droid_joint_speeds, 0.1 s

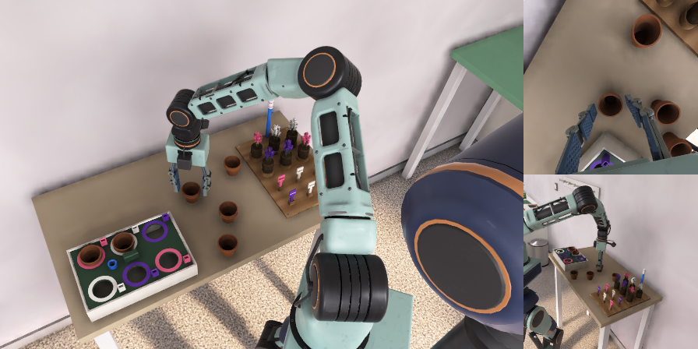R joints -106 -61 -127 96 -58 55 82, 445 -323 56, 0 0 -100, -98 -17 0, 65. Torso joints 389. Base. Camera 117 355 1018, 13 -63 -77, -96 -28 7

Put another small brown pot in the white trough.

[0.00, 0.00, 0.00, 0.00, 0.00, 0.00, 0.00, 0.68, 0.000, 0.000, 0.000, 0.00]
